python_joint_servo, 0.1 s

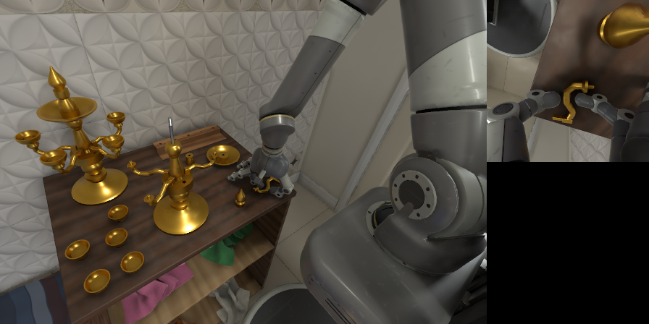R joints 27 34 29 137 -76 27 33, 427 -30 7, 5 -11 -99, 92 40 0, 22, tips 0 -24 158, 30 125 157, 0 22 160, -30 125 157. Torso joints 736. Base. Camera 57 399 571, 59 -50 -63, -59 -80 8
arm.servo_j([0.472, 0.592, 0.503, 2.394, -1.323, 0.476, 0.573])
arm.gripper.move(0.022)
arm.move_thumb(0.000, -0.024, 0.158)
arm.move_index(0.030, 0.125, 0.157)
arm.move_middle(0.000, 0.022, 0.160)
arm.move_ring(-0.030, 0.125, 0.157)
torso.move(0.736)
base.move(0.000, 0.000, 0.000)

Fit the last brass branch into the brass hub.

arm.gripper.move(0.016)
arm.move_thumb(0.000, -0.019, 0.158)
arm.move_index(0.030, 0.124, 0.157)
arm.move_middle(0.000, 0.017, 0.160)
